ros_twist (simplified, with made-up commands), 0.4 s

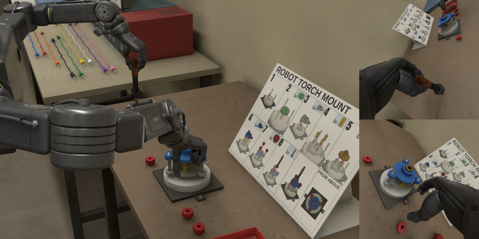R 498 -161 116, 0 1 -100, 83 55 1, 56, tips 13 5 104, 20 73 106, 6 74 106, -8 34 54, -18 33 48. L 463 360 190, 0 0 -100, -76 65 0, 15, tips 13 -24 104, 18 -53 106, 3 -50 105, -10 -45 102, -23 -46 92. Base. Camera 260 -1041 715, 22 86 -46, 97 -25 -2

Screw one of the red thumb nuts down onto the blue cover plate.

right_twist: {linear: {x: -0.024, y: -0.087, z: -0.127}, angular: {x: 0.01, y: 0.00, z: -0.12}}
right_gripper: {position: 0.056}
right_thumb: {thumb_x: 0.000, thumb_y: 0.000, thumb_z: 0.000}
right_index: {index_x: 0.000, index_y: 0.000, index_z: 0.000}
right_middle: {middle_x: 0.000, middle_y: 0.000, middle_z: 0.000}
right_ring: {ring_x: 0.000, ring_y: -0.003, ring_z: 0.004}
right_little: {little_x: 0.000, little_y: 0.000, little_z: 0.003}
left_twist: {linear: {x: 0.000, y: -0.001, z: 0.000}, angular: {x: 0.00, y: 0.00, z: 0.00}}
left_gripper: {position: 0.000}
left_thumb: {thumb_x: 0.000, thumb_y: 0.000, thumb_z: 0.000}
left_index: {index_x: 0.000, index_y: 0.000, index_z: 0.000}
left_middle: {middle_x: 0.000, middle_y: 0.000, middle_z: 0.000}
left_ring: {ring_x: 0.000, ring_y: 0.000, ring_z: 0.000}
left_little: {little_x: 0.000, little_y: 0.000, little_z: 0.000}
cmd_vel: {linear: {x: 0.000, y: 0.000}, angular: {z: 0.000}}
